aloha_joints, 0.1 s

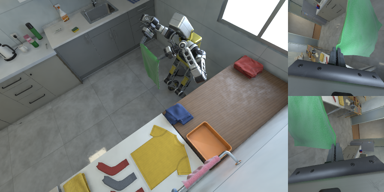R joints 132 45 -79 114 -97 87 -22, 439 -131 505, 83 14 -54, 54 0 84, 3. L joints 101 46 -44 115 80 -90 144, 441 133 505, 76 -42 -49, -54 0 -84, 3. Torso joints 374. Base. Camera 912 824 1345, -18 -49 -86, -82 55 -14
[1.767, 0.794, -0.762, 2.003, 1.403, -1.573, 2.520, 0.03, 2.300, 0.784, -1.376, 1.993, -1.687, 1.521, -0.390, 0.02, 0.374, 0.000, 0.000, 0.000]

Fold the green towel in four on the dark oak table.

[1.765, 0.794, -0.763, 2.003, 1.400, -1.571, 2.518, 0.02, 2.299, 0.784, -1.376, 1.992, -1.689, 1.520, -0.391, 0.04, 0.374, -0.014, 0.000, 0.000]
